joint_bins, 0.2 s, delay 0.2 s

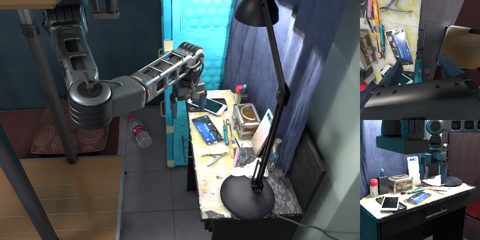R joints 78 85 -97 127 82 -87 -58, 696 -139 115, 0 0 -100, -95 -31 0, 94. Torso joints 242. Camera 603 -993 864, 5 73 -68, 100 -7 1

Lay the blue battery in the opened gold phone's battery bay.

128 128 128 128 128 128 128 255 128
